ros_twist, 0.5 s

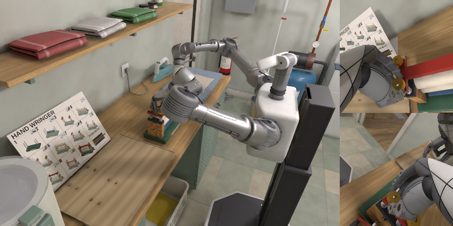R 556 -144 1056, -1 -2 -100, -27 96 -2, 20, tips 16 32 133, 26 68 135, 6 68 135, -11 44 67. L 573 105 1056, -1 1 -100, -96 -27 1, 20, tips 16 -33 133, 25 -69 135, 6 -68 134, -11 -44 66. Base. Camera 164 1111 1747, 28 -79 -54, -93 -35 3

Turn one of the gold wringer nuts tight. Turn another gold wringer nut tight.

right_twist: {linear: {x: -0.001, y: 0.001, z: -0.001}, angular: {x: -0.01, y: -0.01, z: -1.87}}
right_gripper: {position: 0.004}
right_thumb: {thumb_x: 0.000, thumb_y: 0.007, thumb_z: -0.002}
right_index: {index_x: -0.001, index_y: -0.005, index_z: -0.001}
right_middle: {middle_x: -0.001, middle_y: -0.003, middle_z: -0.001}
right_ring: {ring_x: 0.000, ring_y: 0.002, ring_z: -0.007}
left_twist: {linear: {x: 0.000, y: 0.001, z: -0.001}, angular: {x: -0.01, y: 0.00, z: -1.87}}
left_gripper: {position: 0.004}
left_thumb: {thumb_x: 0.000, thumb_y: -0.002, thumb_z: -0.001}
left_index: {index_x: 0.000, index_y: 0.003, index_z: -0.001}
left_middle: {middle_x: 0.000, middle_y: 0.006, middle_z: -0.001}
left_ring: {ring_x: 0.000, ring_y: -0.002, ring_z: -0.009}
cmd_vel: {linear: {x: 0.000, y: 0.000}, angular: {z: 0.000}}
